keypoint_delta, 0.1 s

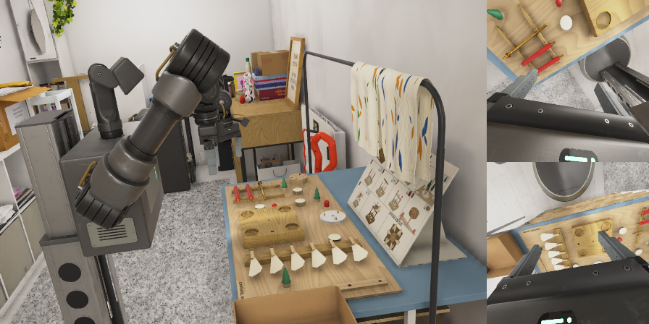R -127 368 1096, 0 100 0, -8 0 100, 110. L -105 460 1414, -1 100 -3, -64 -3 -77, 110. Base. Camera 1407, -3 32 95, 99 11 0

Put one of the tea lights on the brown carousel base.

R500500500 L499498501502503506502496506 B500500500
